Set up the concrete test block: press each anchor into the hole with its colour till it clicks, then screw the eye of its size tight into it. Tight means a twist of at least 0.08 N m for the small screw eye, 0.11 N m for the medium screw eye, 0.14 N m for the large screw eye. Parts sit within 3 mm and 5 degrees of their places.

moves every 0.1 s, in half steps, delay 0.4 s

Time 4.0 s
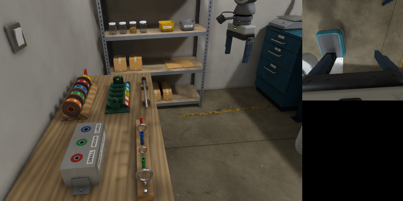C530 R582574460501600500476500597110e637477394

hold
B503500500
B511500500
B521500500
B530500500
B538500500
B545500499
B549500499
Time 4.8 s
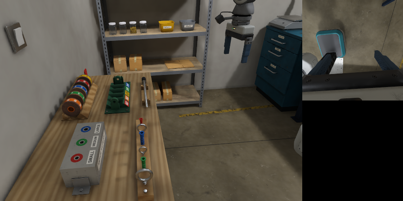C530 R580573459500600500476500597110e635477394

B550500499
B549500499
B545500499
B539500499
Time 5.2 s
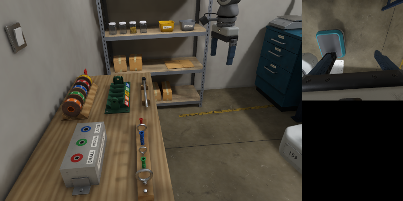C530 R563574455500600500476500597110e620477390

B531500498
B522500498
B511500498
hold
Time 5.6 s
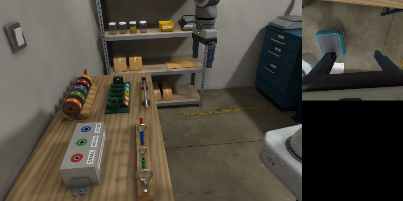C530 R543574450501600500476500597110e600477385

hold
hold
hold
R490504490500502500460 B500500500
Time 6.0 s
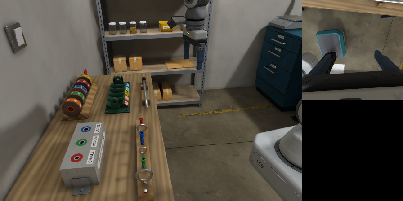C530 R536574448501600500476500597110e591477382

R480508478500504500460
R461516460500504500460
R448520445500504500500
R439524433500506500460
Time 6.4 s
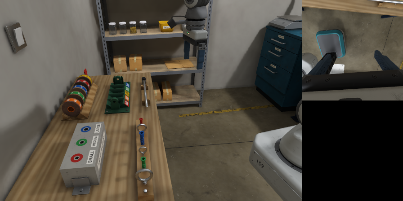C530 R536574448501600500476500597110e591477382

R433526428499506501460
R431528428499506501460
R431528428499506501460
R431528428499508501468
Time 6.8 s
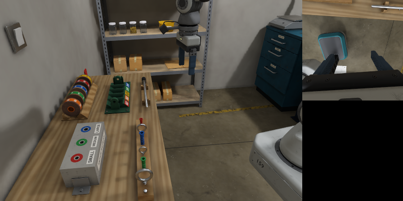C530 R527577439501600500479500598088e588477381

R432528427499508501500
R431528428500506500500
R431528428500506500500
R432534429499506501500
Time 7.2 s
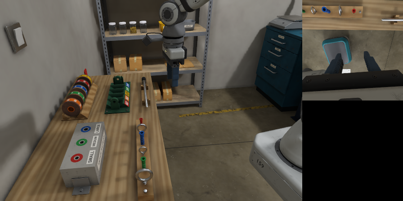C530 R514582425501600500483500599056e582479380

R436542433499506501500
R448554445
R462560458499504501500
R478554476
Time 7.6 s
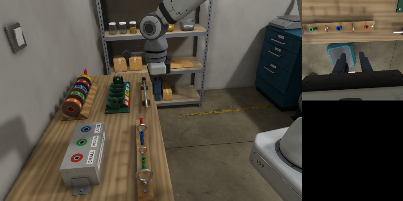C530 R498589408501600500489500599033e572481378

R491540492
R499520499
hold
hold
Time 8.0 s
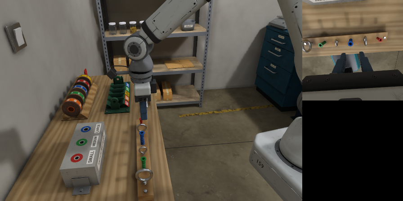C530 R488601397501600500492500600033e561486377

hold
hold
R497514500
R494530497
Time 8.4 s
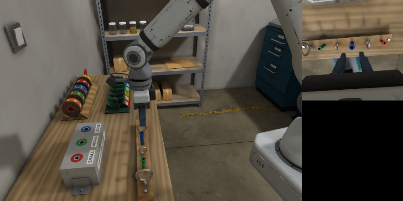C530 R487605397500600500492500600033e557488377

R491548497
R491556497
R494546497500502500500
R499528499
R501512499
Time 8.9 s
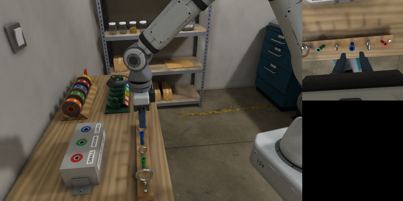C530 R487608397500600500492500600033e556489377

hold
R500500500
R500500500500500500467
hold
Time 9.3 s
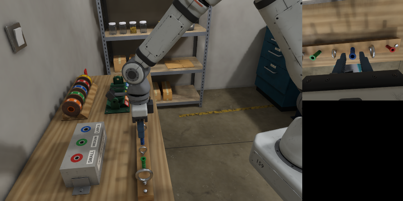C530 R485617396500600500493500600033e550493379

hold
hold
hold
hold
hold
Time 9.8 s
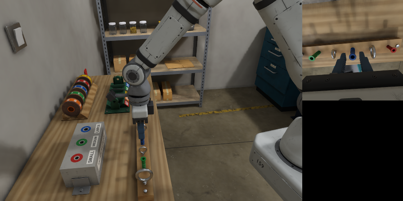C530 R485618396500600500493500600031e549493379

hold
R500486500
R500470500
R500448500
R497430500
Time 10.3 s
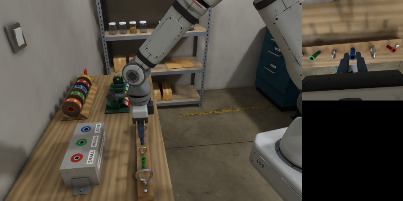C530 R485618396500600500493500600018e549493379

R480416503
R462416505
R432438510
R408466512
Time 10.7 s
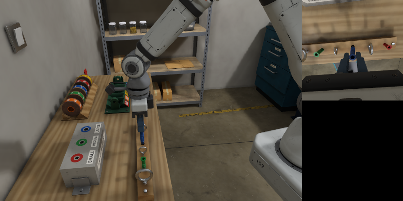C530 R485610396500600500493500600018e553491378

R397490512
R394498512
R396500514
R397500515
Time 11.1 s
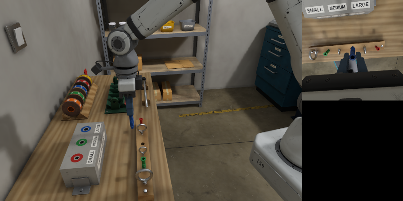C530 R475595398500600500493500600018e555489377

R401502513
R411502512
R435508507
R459512505
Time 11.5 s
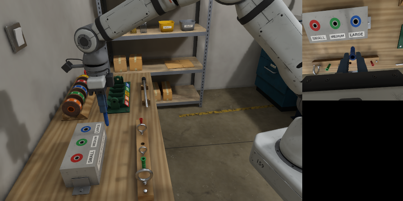C530 R453594400501600500493500600018e539502379

R483508503
R496502502
hold
hold
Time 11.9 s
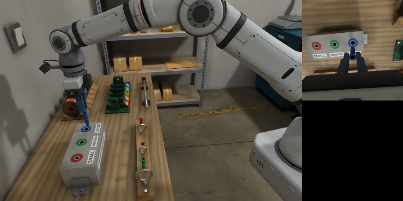C530 R436595403501600500493500600018e526517382

R499506499
R499514499
R499522499
R500524500
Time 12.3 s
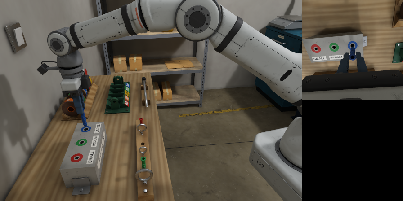C530 R435596403500600500493500600018e524520382

R499528501
R499532501
R500542500
R500548500
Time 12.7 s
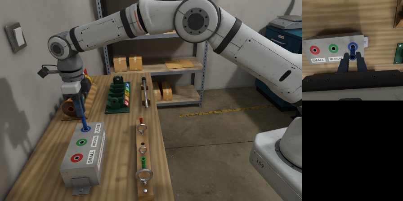C530 R435600403500600500493500600018e524521382

R503548500
R501542501
R500528500
R500514500501500501510
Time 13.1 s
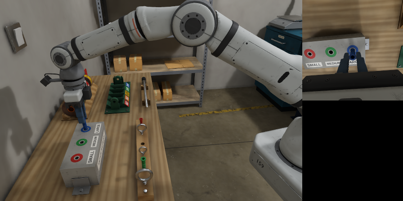C530 R435607403500600500493500600018e522523383

R500504500501498501506
hold
hold
hold
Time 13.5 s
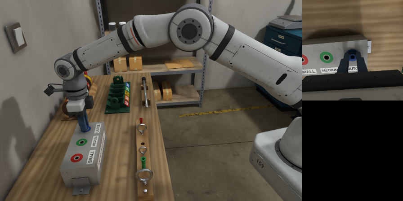C530 R435615403500600500493500600018e521526383

R500494500
R500490500
R500488500
R500490500
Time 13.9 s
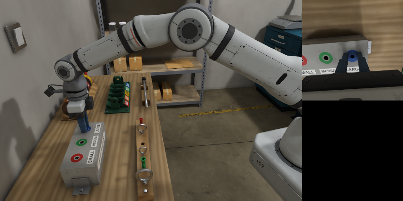C530 R435616403500600500493500600024e521526383

hold
hold
R501500499500500500476
hold
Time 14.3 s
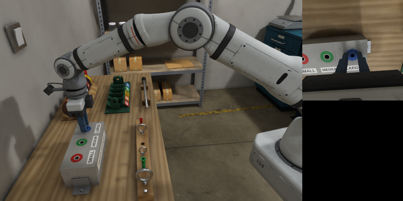C530 R435614403500600500493500600024e521526383

hold
hold
hold
hold
R501500501
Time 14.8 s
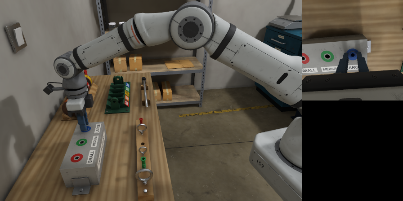C530 R435613403500600500493500600017e521525383

R501504501
R500510500
R500516500
R500516500
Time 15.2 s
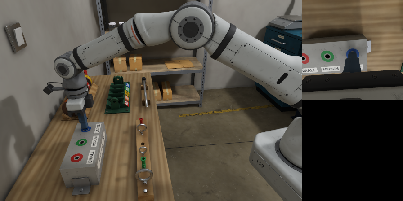C530 R435613403500600500493500600000e521525383

R500520500
R500526500
R500532500
R500534500
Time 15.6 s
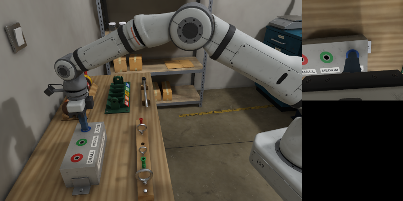C530 R435615403499600500493500600000e521526383

R500536500
hold
hold
R500520500
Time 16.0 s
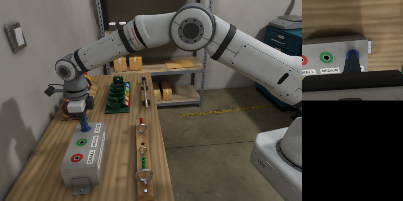C530 R435615403499600501493499600000e521526383

R503502500
R517474491
R536450477500500500531
R564452459
R584480447
R592496441
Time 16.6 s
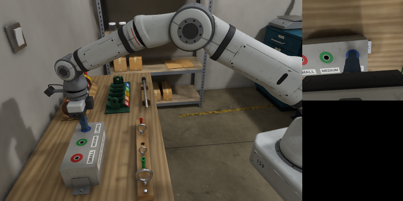C530 R435615403500600500493500600000e521526383

R593498437
R595498439
R593498440
R593498440
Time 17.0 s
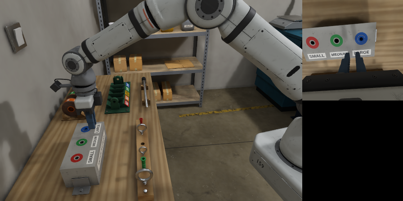C530 R447608395499600501493499600018e530511378

R593500440
R586508444
R577516452
R550526468
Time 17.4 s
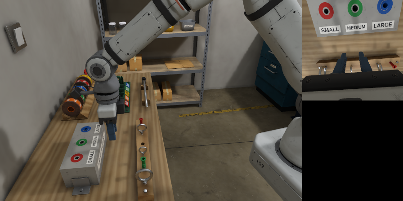C530 R466608382499600501492499600031e544497371

R522530485499502499500
R506520497
R501508499
hold
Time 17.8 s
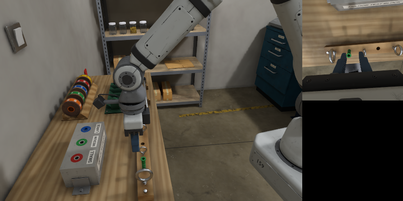C530 R484609370499600501492499600031e555489366

R500500500
R499502501
R500516500
R500530500
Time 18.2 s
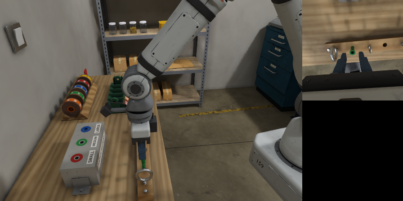C530 R487613368500600500493500600031e554489365

R500532500
R500524500
R503514500
hold
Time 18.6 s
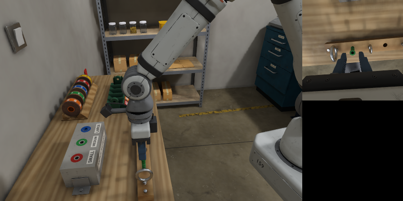C530 R487614368500600500493500600031e553489365

hold
R500498500500500500469
hold
R500500500
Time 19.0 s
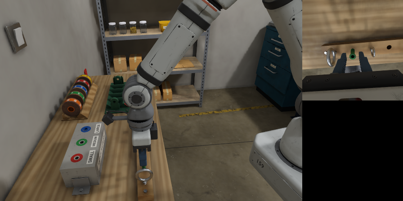C530 R488620368500600500493500600031e550492365

hold
hold
hold
hold
hold
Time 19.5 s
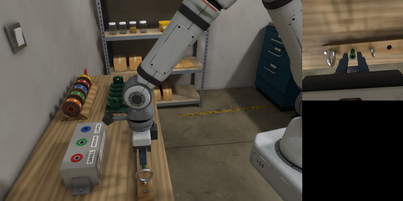C530 R488620368500600500493500600018e550492365

R500486500
R500468500
R500444500
R496426502
R476414508
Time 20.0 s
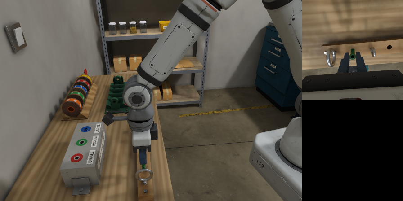C530 R488620368500600500493500600016e550492365

R455418515
R427444524
R406472532
R396492536
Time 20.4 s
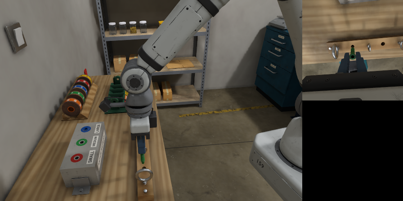C530 R487607368500600500493500600016e556488365

R395498535
R396500533
R397500535
R402502533
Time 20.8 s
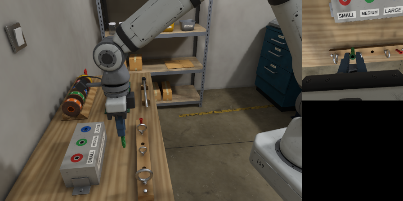C530 R473597373500600500493500600016e553490367

R410504530
R433508521
R459512514
R483508506
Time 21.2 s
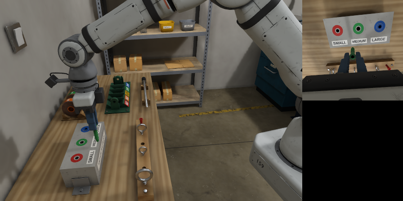C530 R449596381501600500493500600016e537503371

R496502502
R500498500500498500500
hold
hold
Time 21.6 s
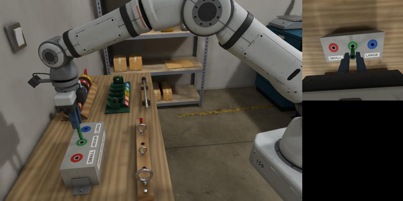C530 R436599386500600500493500600016e526515373

R501510499
R501518499
R499524499
R500526500
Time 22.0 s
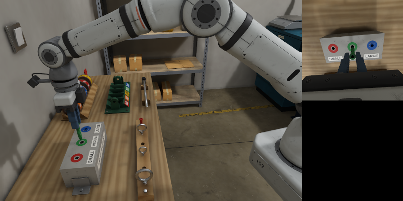C530 R436598386500600500493500600016e525516374

R500534500
R500542500
R500550500
R500550500
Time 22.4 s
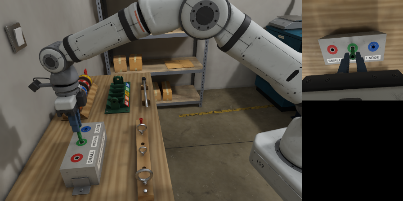C530 R436602385500600500493500600016e525517374

R500536500
R500518500500502500510
R500506500500502500506
R500502500500500500500
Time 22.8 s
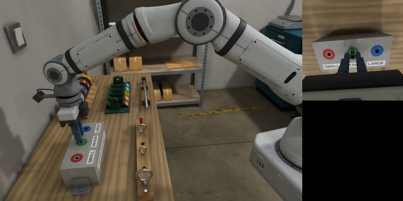C530 R436612385500600500492500600016e523520374

hold
hold
R500494500
R500490500
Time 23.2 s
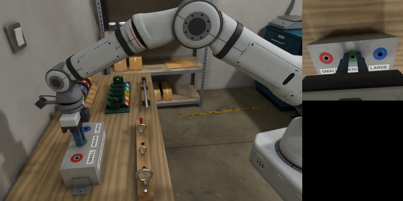C530 R436616385500600500493500600024e522522374

R500488500
R500490500
hold
hold
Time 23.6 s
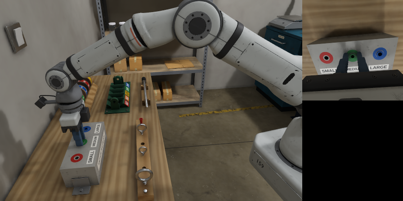C530 R436615385500600500493500600022e522522374

R501500501500500500478
hold
hold
hold
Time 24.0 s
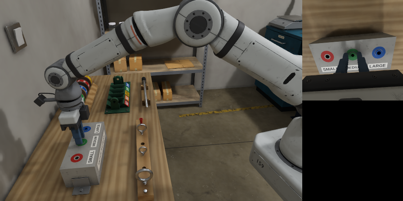C530 R436614385500600500493500600022e522521374

hold
hold
hold
R500504500
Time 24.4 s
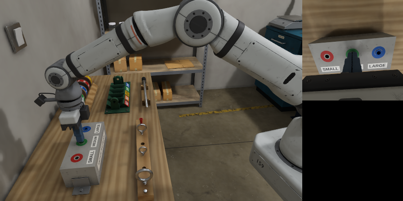C530 R436614386500600500493500600000e522521374

R500510500
R500514500
R501516499
R501520499
R501526499
